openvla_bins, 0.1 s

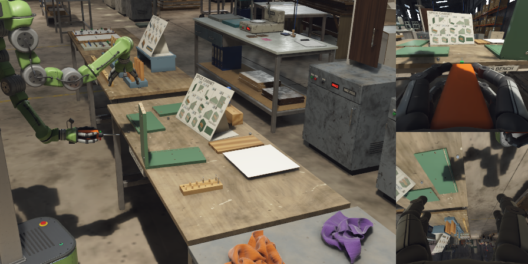R -399 -274 2397, -14 61 78, -97 9 -25, 126, tips 18 -74 146, 18 74 147, -18 74 147, -18 -74 146. L -548 15 2381, 96 1 28, 26 37 -89, 35, tips 19 25 145, 18 -26 146, -18 -25 146, -18 26 146. Base. Camera 988, 0 -92 -39

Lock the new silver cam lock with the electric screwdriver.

128 128 128 128 128 128 255 128 128 128 128 128 128 128 128 128 128 128 128 128 128 128 128 128 128 41 128 128 128 128 128 128 128 128 128 128 128 128 129 131 128
